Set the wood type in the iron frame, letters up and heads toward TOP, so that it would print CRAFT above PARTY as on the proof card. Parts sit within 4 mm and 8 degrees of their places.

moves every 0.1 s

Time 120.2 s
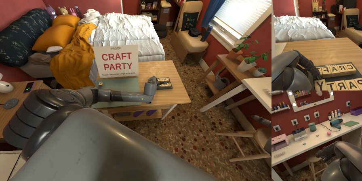C557 R635589266539565565583506444096t517487622i529606623m506607625r482607621e599494191 L546648362554582518527503404013t517475624i525436625m506454564r486457557e440601309 E527558

L500504499
L500502498
L500502498499500500500
L500502500496500500500
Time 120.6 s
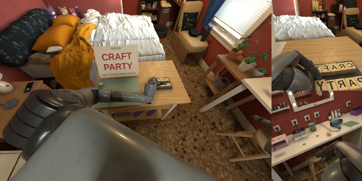C557 R635588266539565565583506444096t517487622i529606623m506607625r482607621e599494191 L546649362554583516527502404013t517475624i525436625m506454564r486457557e440602309 E527558

L500503502493500501500
L500503503490500501500
L500502503491500501500
L500501502495500501500
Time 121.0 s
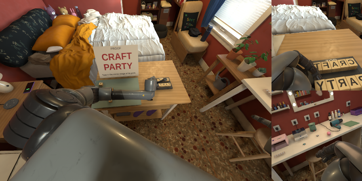C557 R635589266539565565583506444096t517487622i529606623m506607625r482607621e599494191 L546651362553585507527491404013t517475624i525436625m506454564r486457557e441601310 E527558

L500501501
Le500497503
hold
hold
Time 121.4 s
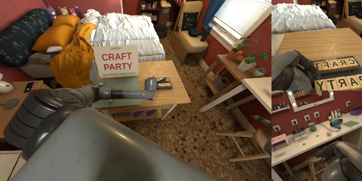C557 R635589266539565565583506444096t517487622i529606623m506607625r482607621e599494191 L546651363553585506527490404013t517475624i525436625m506454564r486457557e442600311 E527558

hold
Lt501494499i500506499
Lt499500500i500501500
Lt500501500i500499500
Lt500502500i500499500
